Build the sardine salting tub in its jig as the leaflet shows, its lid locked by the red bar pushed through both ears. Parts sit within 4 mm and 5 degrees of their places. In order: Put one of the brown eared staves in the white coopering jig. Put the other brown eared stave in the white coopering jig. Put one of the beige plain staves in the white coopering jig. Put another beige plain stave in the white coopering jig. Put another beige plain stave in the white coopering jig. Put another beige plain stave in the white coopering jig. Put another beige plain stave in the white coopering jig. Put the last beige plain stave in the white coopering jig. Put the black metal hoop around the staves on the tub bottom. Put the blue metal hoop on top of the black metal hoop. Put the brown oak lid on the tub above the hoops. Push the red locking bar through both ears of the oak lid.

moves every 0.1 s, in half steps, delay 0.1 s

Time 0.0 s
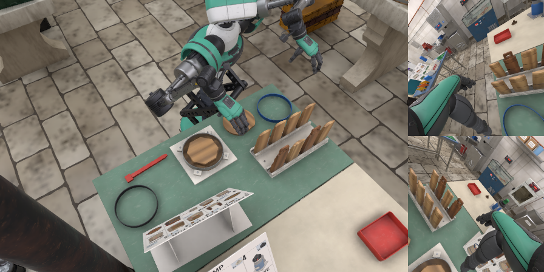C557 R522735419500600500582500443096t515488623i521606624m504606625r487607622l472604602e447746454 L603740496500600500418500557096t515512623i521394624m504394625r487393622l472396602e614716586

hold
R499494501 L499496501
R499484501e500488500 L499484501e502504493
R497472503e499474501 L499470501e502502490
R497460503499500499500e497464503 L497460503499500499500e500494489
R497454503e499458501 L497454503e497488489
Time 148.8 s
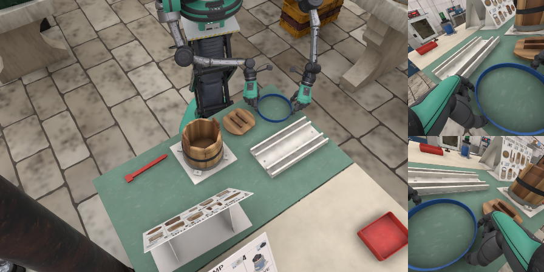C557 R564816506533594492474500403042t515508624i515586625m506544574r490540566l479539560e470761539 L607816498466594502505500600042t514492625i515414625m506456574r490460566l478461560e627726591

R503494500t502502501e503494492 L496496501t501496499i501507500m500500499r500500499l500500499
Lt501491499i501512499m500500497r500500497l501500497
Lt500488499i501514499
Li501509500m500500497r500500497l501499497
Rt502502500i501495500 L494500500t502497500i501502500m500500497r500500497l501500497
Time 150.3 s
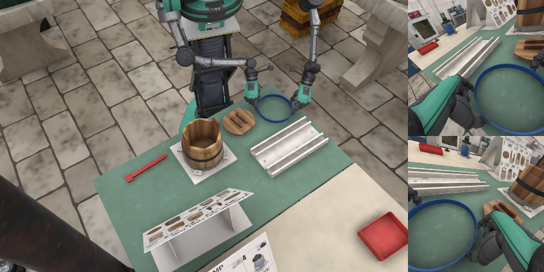C557 R565816506532594491474500404036t512513624i513583625m506544567r490541560l479540554e471759538 L606815498467594501504500600042t512491624i512412625m506456571r490459563l478460557e627725592

Rm500500503r500500503l500499502 Lt503493500i503510500m500500499l501500500
Rt503499500m500500503l500500502 Lt503489499i504515500m500500497r500500497l500500498
Ri503499500r500500502 Li504513500
R508498500t503499500m500500502l501500502 L484500501t503494500i503510501m500500497l500500498
R510498499r500499501 L483500502t503498500i503506500m500500497r499500497l500499498
Rr500499501 Lt504501500i503504500l500499498
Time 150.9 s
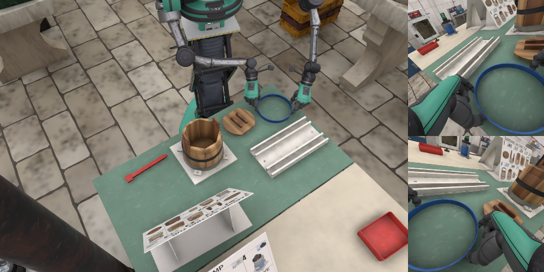C557 R565816506532594491473500404041t512509624i512586625m506544571r490541563l479540557e471759538 L606815498467594501504500600035t512486624i513416625m506456569r490459561l479461556e627725592

Rm500500501 Lt504502500i503503500r500499499
Rr500500501 Lt504503501i503502501m500500501r500500501l500500501
Lt503503501m500500503r500500502
R510496502 Li503502501r500500503l501501502
Lm500500503l501501502
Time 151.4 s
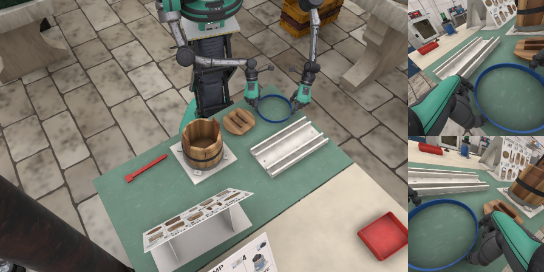C557 R565816505532594491473500404042t512509624i512587625m506544573r490540565l479540558e472759538 L606815498467594501504500600040t513490624i512413625m506457569r490459561l478460555e627725592

R510494502 L484500501i503504500r500500502
R511482500t503500500l500500501e502490487 L484488501t502495500i503509500r500501500
R510466499e500488483 L484472501t502491499i503513500m500500497r500500497l500499498
R508446500t503502500i503495501e498488480 L484450501t502492499i503511500
R503432497500494497500t503504500i503494501m500500499r500500499l500500499 L477438502500502503500t503496500i503508501m500500497l501499498
R486420491500492497500t504505501i503492501m500500497r500500497l500500497 L460426496500500503500t503500500i503505500m500499498r500499498l500499498
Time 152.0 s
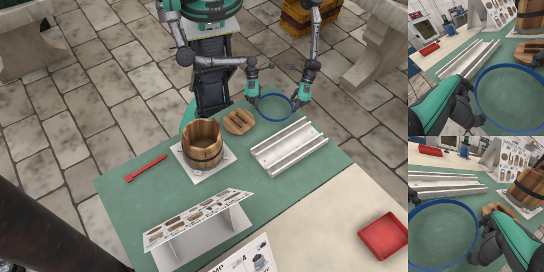C557 R565811505532594491473500404043t512508624i512588625m506544573r490540565l479540559e471758535 L606810498467594501503500600036t512486624i512415625m506456568r490459560l478460555e628721593

R468414481500490497500 L442420492500498503500t503502501i503503501r500499499l500500499
R454416478500490497500t504505500m500500497r500500497l500500498 L427420487501496501500m500500501r500500501l500500501
R445418475499490499500t504508499i503488500m500500497r500501497l500501498e440480463 L421424484501496501500t503502500i503502500m500501502r500501502l501501502
R443420472499490499500t504514499i504482500m500500497l501501498 L418426481500496503500t503502500i503503500m500501503r500501503
R443422469500488497500m500500497r500500497l501501498 L418428478500498503500m500500503l500501502
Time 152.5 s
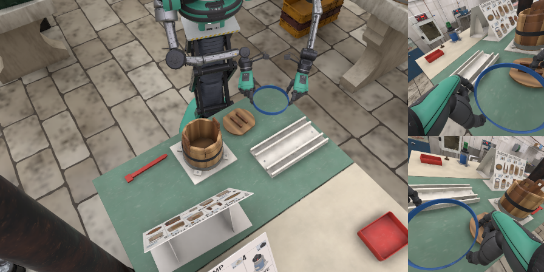C557 R553790500533594493478500402039t512512624i512587625m506544568r490541560l478540555e456754526 L594789495467595499498500600040t512489624i512413625m506456568r490459561l479460555e631713596

R443426463500488497500t504507500i503488500m500500497r500501497l500501498 L417432474500498503500m500500503r500500502
R442430459500488497500t504502500i503494500m500500497l500500498 L414434468500496503500i503504501r500500502l500500502
R442434453501490499500t504498500i502497500m500501498l500500499e437468477 L413438464501496504500
R442438451500490497500t504497500i502498500m500500501r499500500e437464477 L415440460500496503500t504497500i503507501
R442438445499488499500t504496501i502499501m500500503r500500502l500500502 L415444454500498503500t505493500i504512500m500500499r500500499l500500499
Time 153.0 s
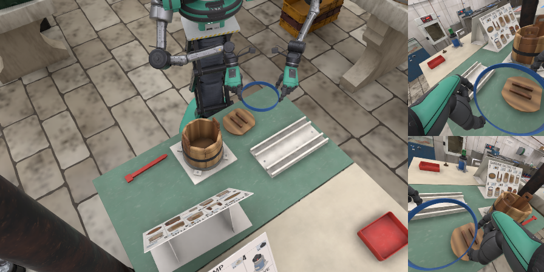C557 R537775491533594495484501401033t511516624i513583625m506544564r490542557l478541552e442749522 L579775488467594497492500600042t510491624i512410625m506457571r490459564l479461558e630714589

R442442445499488499500t504496501m500500504r500500503l500499503 L415446451500498503500t505489500i504517500m500500497r500500497l500500498e478512427
R442444442500488497500i503498500m500500504r500499504 L415448449500498503500t505488500i504517500l501499498e473506423
R443448441500488497500t503498500i503497500m500500503l501499502 L418450449497496503500t504492500i503512501m500500497r500500497l501499498e466506421
R442450439500488497500t503501500i503494500m500500503r500499502l501499502 L416454447499496501500t504496500i503508500m500500497r500500497l501499498e462506420
R442450436499488499500t503501500m500500501r500500501 L416452444499496501500t504499500i503506500m500500497l500500498e455502418
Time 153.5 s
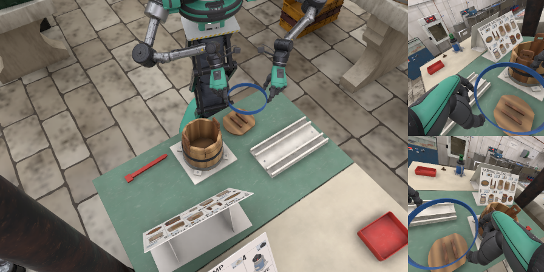C557 R520762476533594497490501401041t512511624i512589625m506544569r490541561l478540556e426740519 L562762475467594495486500599037t511487624i512414625m506457568r490459561l479460556e624717572

R442454436499488499500t503501500i503494501 L416456442500498503500t504500500i503505500m500499499r499499499e450498418
R442454436500488497500 L416456442497498503500t504500501i503504501m500500501r499499501
R442460436500488497500 L416460444499496501500t504501501i503503501m500500503r500500502l500500501
R441460435500488497500t502504500i503490500l500501499 L415462443499496501500m500500503r500500503l500501502
R439464436499488499500t503508500i504486500m500500497r500501498l500501498 L414466444499496501500t504501500m500500503l500501503
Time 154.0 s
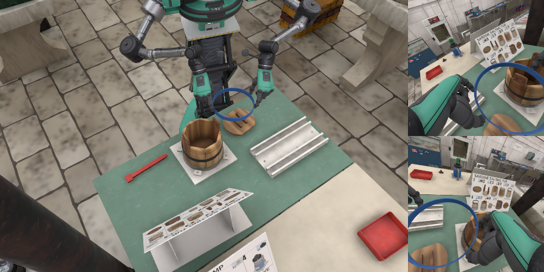C557 R503752458533594500496501400041t513510624i512589625m506544570r490541563l479539557e414731520 L545752461467594494480500598039t511489624i512413625m506456567r490459560l479460554e611716553

R436470436497488497500t503509500i504485500r500500497 L412470443497496503500t504497500i503507501
R435478438497488497500t502506500i503489501m500500497r500500497l501501498 L409478443497496503500t504492499i503512500m500500499r500500499l501499499e417486439
R433488439500488497500t502502500i503493501m500500497r500500497l500501498 L406488446497496503500t505490500i504514500m500500497r500500497l501499498e414484444
R433508445500488497500t502500500i503495500r500501498 L405508453499496501500i503513500l501499498
R436526453499490499500t503498500i503495500m500500501r500501500 L409524460499496501500t505494500i503509500m500500497r500499497l500499498
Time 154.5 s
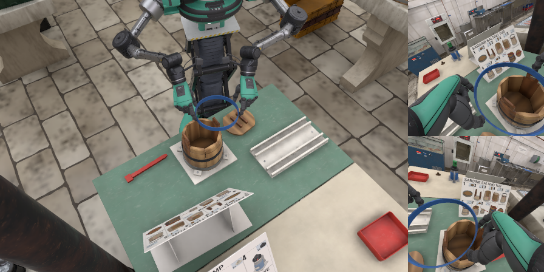C557 R485747441533594502503501400037t513514624i512586625m506544566r490541559l479541554e408725522 L526747446468594492474499596039t510489624i512414625m506456569r490459561l479460555e592713537

R448536466499490499500i503496500r500500502l501499501 L421532470497496500500t505497500i503507500m500500497l500499498
R465534478t502498500m500500503r500499503l501499502 L440532480t505498500i503505500m500499499r500499499l500500499
R488530490497492497500i503497501m500500503r500499503l500499503 L462528492497500503500t505499500i503504500m500500501r500500501l500501501
R504524499t502498501m500500503r500500503 L479522498i503503501m500500503r500501502l500501502
R513512505m500500503l500500502 L487512501t505500501m500501504r500501503l501501503
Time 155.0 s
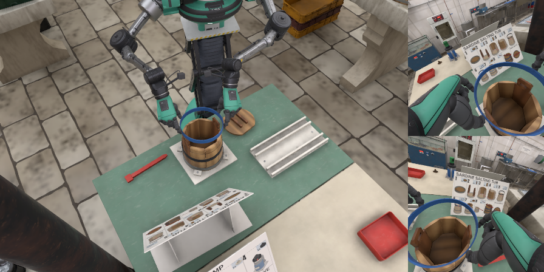C557 R470755432534594503507501400040t513511624i512588625m506544569r490541561l479540555e405726524 L511755438469594490469500595040t510490624i512414625m506456566r490458558l478459553e576715531

R514504506500496500500t501499500r500500502 L489504503i503503501r500501503
Rt501504500i503491501 Lm500500503r500501503l501500502
Rt502512499i504484500m500500499r500500499l500500499 Lt504497500i503506500r500500502l500500501
Rt502520497i504475498m500500497r500500497l500500498 Lt504492500i503510500m500500499r500500499l500500499
Lt505487499i504515499m500500497r500500497l500500498
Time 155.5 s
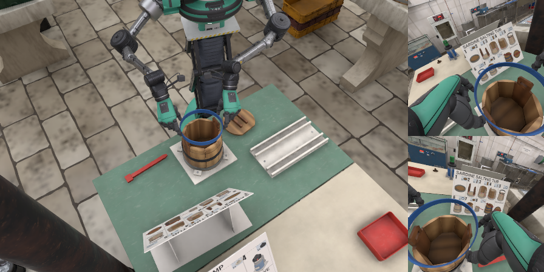C557 R470757432533594503507501400039t514512625i512588625m506544571r490541564l479540557e405727525 L511757438468594490469500595040t511491624i512414625m506457571r490460563l479460557e576716531

Rt503511499i503482499m500500497r500500497l501501498 Lt506491500i503511500
R514502509504496496500t504501500i503491499m500500497r500500497l501501498 L484498507504502502500t508495500i503508500m500500497r500500497l500499498
R512506513510496496500t504498501i502494500m500500497l501501498 L481500509508502500500t508497501i503505501m500500497r500499498l500499498
R511510514511496495500t504496501i502496500r499501498l500500498 L481500509510502499500t508498501i503504501m500499499l500499499
R512510513511496495500t504496501i502497500r499501500l500500499 L481500507510504499500t508499501i503504501m500500501r499499501l500500501
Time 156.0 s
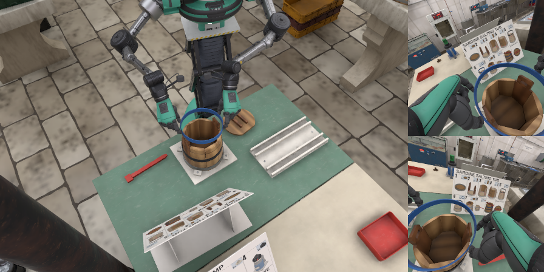C557 R470758432534594506508504400025t512521623i513578625m506544566r491541559l479541554e406727525 L511758439469595493469497595040t507490624i512414625m506456566r490459559l478459554e575716531

R512516510t503495501i502498500m500500502r500501501l500499501 L483510505i503504500m500500503r500500502l501501502
R515522507m500500503r500500503l500499503 L486520505503502503500t508495500i503508500r500500502
R514532506t503497500i502497500m500500504r500499503e501506501 L486530505t508491500i503511500m500500499r500500499l500500499
R514536506m500500503r500499503l500500503 L486534503t507493500i503509500m500500497r500499498
R514536506i502496500m500500503l501500502 L486536503t507496500i503507500l500499498
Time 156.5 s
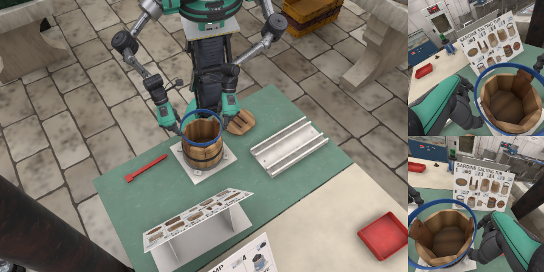C557 R470764433535593511508509401032t512516624i513582625m506544569r490541561l478540555e406728525 L511763440470595498469492595039t508489624i512414625m506456567r490459560l479460554e573718531

R514536506t502494500i502502500r500500502 L486534503t507498501i503505501m500500499e492508500
R514532506m500500502l501499501 L486532503t507499501i503504501m500500501r500500501l501500501
R513530505 L486526503t506499501m500500503r500501502
R513532505i503497501r500500501l500500501 L489530503t505499500i503504500m500500503r500501503l500501503
R513534505t502499501m500500501 L487530501t505495500i503508500l500501502
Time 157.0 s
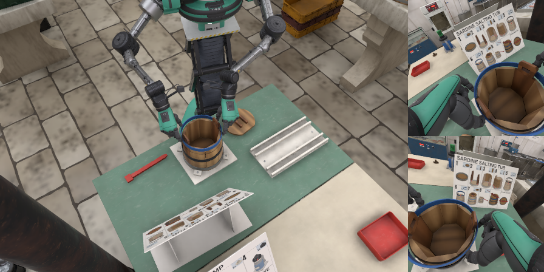C557 R470772433535593511508509401041t513510624i512588625m506544572r490541564l479539558e406730526 L510772440470595498469492595040t511490624i512413625m506456567r490458560l479459554e572720532

R513526505r500500501 L489526503t504492500i503510500m500500499r499500499l500500499
R513516505t501501501i503494501 L489516503t504494500i503508500m500500497r499500497
R513508505t501506500i503490501m500500499r500500499 L489508503t504497500i503506500r500499498
R513506505t502512499i504483500m500500497r500500497l500500498 L487506501t504499500i503504500m500499500
R513506505t502521497i504475498 Lm500500502r500500501l501500501
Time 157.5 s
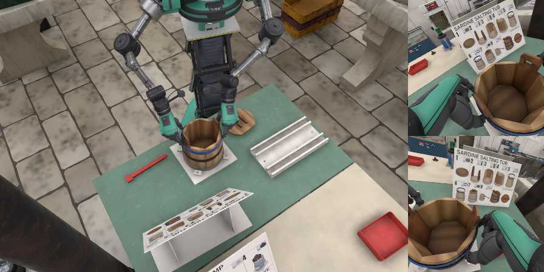C557 R470779433535593511508508401042t514509625i512589625m506544573r490541564l479540558e407732526 L510778440470595498469493595039t511489624i512414625m506456566r490459559l478460554e571723532

Rt503521497i505473497m500500497r500500497l501500498 Lt504500501i503503501m500500503r500501502l500500502
R514504506t504511499i504483499m500500497r500500497l501501498 Lm500501503r500501503
Rt504499501i503492500m500500497l501501498 Li503502501m500500503l500501502
Rt503494501i502497500m500500497r500500497l500500498 Lt506499500r500500502l501501502
Rt503492501i502499501m500500497r500501497l500500498 Lt506495500i503507501
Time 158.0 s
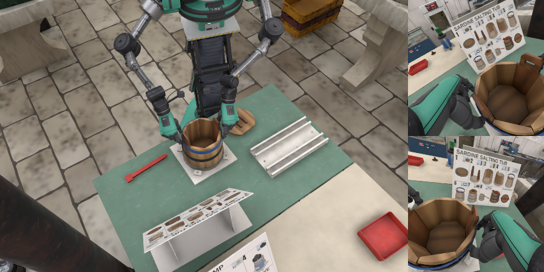C557 R469779433535593510508508401023t512523623i513579625m506544568r490541560l479540555e407732526 L511778440470595497469493595041t509491624i512413625m506457570r490459562l478460556e570723532

R514502506t503493501i502500501r500501499 L489502503t506493500i503509500l501500500
R504502504t503493501i502500501m500500501r500500501l500500501 L497502506t506496500i503507500
R493500501t503492500i502503500m500500506l500499504 L510500507t506501501i503502501m500500502r500500502l500500501
R477492497t502491500i502505500m500499508r500499506l500499503 L524492508t504504501i502498501m500500503l500500502
R465474495t501493500i502506500m500500506r500499504 L535476508t502505500m500500503r500500502
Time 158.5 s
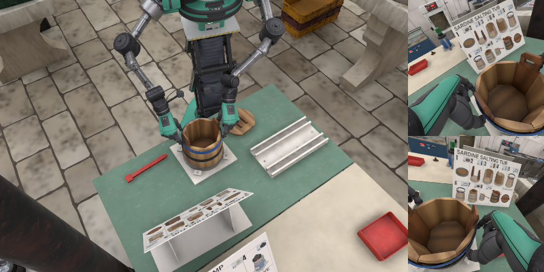C557 R468779433536593511509508401038t515511624i514584625m506544569r491541559l478540555e406732527 L512778441469595497470493595040t514490625i515415625m506456572r490459564l479461558e574724533

R459438495t500496500i500504500m500500504l500500502 L541444508l500500502
R465410495i500501500r500500502 L538416508l500500501e545464501
R475406497 L527412508e534458498
R484422498r500500502l500500502 L517426503
R493442498r499500502 L507444502
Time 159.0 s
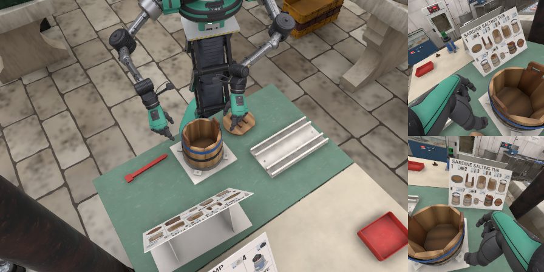C557 R460764432536593511509508401045t515506624i515588625m506543574r491540564l478539558e403727527 L520764442469595497470493595046t515495624i515412626m506456574r490459565l479461560e582718534

R496460498l501500501 L506462500
R497478500 L503480500
hold
hold
hold
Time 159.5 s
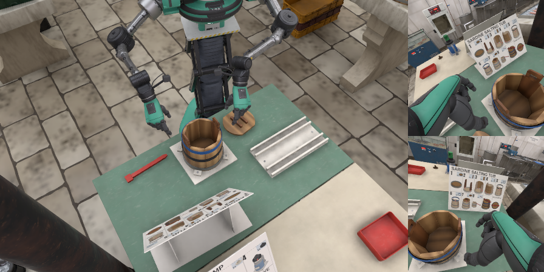C557 R459755432536593511509508401045t515506624i515588625m506543574r490540566l479539559e402724526 L521755443469595498470493595046t515495624i515412626m506456574r490459565l479461560e584715533

Rt500499500i500501500m500500501
Rt500496500i502505500m499501511
Rt500490500i505512500m499511531
Rt500485499i506512500m499539546
Rt500487499i506511499m501559537
Rt500492499i504506499m501544518
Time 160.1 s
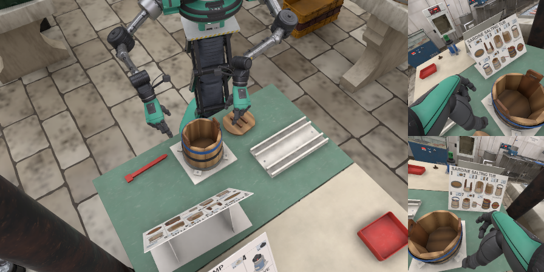C557 R459755432536593511509508401076t515493624i520601625m505566617r490540566l479539559e402724526 L521755443469595498470492595046t515495624i515412626m506456574r490459565l479461560e584715533

Rm501525501
Rm500510499
hold
R510498510500490500500t500505501i500494501m500492500 L512498510500502500500
R525496532498476504500t500509501i500489501m500487500 L532496528500504500500
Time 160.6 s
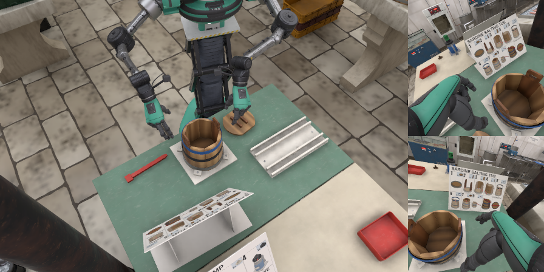C557 R459755432536593511510508401096t515488623i523605625m506605625r490540566l479539559e402724526 L521755443469595498470492595046t515495624i515412626m506456574r490459565l479461560e584715533

R544492558497458508500t500509501i500489500 L556494547499508501500
R562490579496444510500t500507500i500493499 L576492563499512501500
R573496588494436508500t500506500i500499499e496498504 L587492571499514501500e600502567
R580506587494432508500m500498500e503504497 L590490574499514501500e597496576
R584518580493432507500i501500500m500499500 L589490576499514501500e590496583
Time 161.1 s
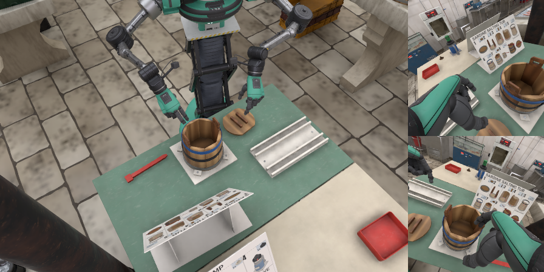C557 R472754449522595520550507414077t515501624i523592625m506592625r490540566l479539559e401724527 L538753456468595498478494597046t515495624i515412626m506456574r490459565l479461560e602716544

R587530571493432507500 L587492574499514501500e580494587
R589538564491432505500i500499500 L589490573500514503500
R591546560490432504500 L589490573500514503500
R592552556489432503500 L590492574500516503500
R591554552487432501500 L590490574499516501500
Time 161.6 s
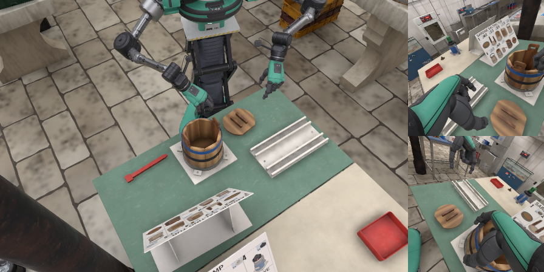C557 R494763466504598520590505457075t515502624i524592625m506591625r490540566l479539559e409729523 L560751475467594500490496599046t515495624i515412626m506456574r490459565l479461560e622714567

R591556546489432500500 L590490574499514501500
R590560542490432498500 L589490573500514503500
R591562535489434497500 L589490573500514503500
R591566529487434495500 L590492574500514503500
R589568520489432494500 L592490573498514504500
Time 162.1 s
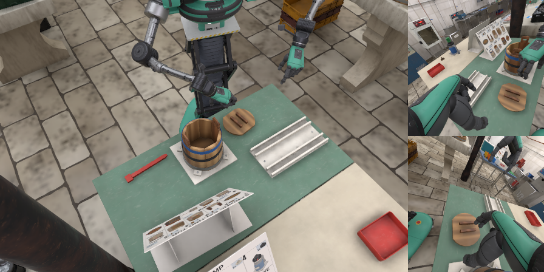C557 R517779477496599509599503516075t515502624i523592625m506591625r490540566l479539559e428737517 L583749494466594503502498600046t515495624i515412626m506456574r490459565l479461560e631708593

R586570512490432493500 L592490573498514504500
R576568505492440491500 L592490573500514503500
R558562503493450493500 L590492574500514503500
R535550499494466494500 L582490568499514501500
R516540499 L568492557499512501500
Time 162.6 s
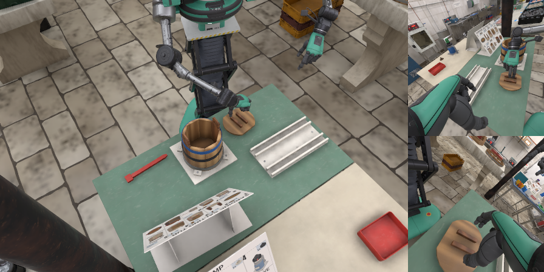C557 R536796479499600501578500563075t515502624i523592625m506591625r490540566l479539559e455739513 L606747513464593506514499599046t515495624i515412626m506456574r490459565l479461560e630697616

R501528499 L550494541500508503500
R497516500 L536496529501506501500
R499508499 L524496519e497502511
L511498509
hold
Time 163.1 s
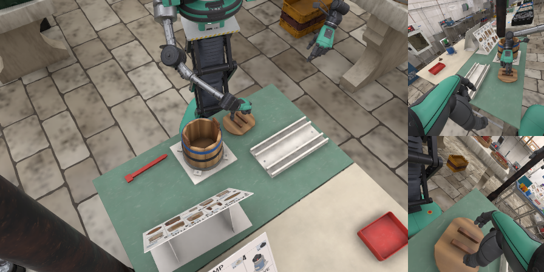C557 R537801479500600500576500565075t515502624i523592625m506591625r490540566l479539559e460740514 L616745521463593507520500598046t515495624i515412626m506456574r490459565l479461560e628693623

hold
hold
R499500501500498500500
hold
R501508499t500506500i500495500m500495500
R504520496
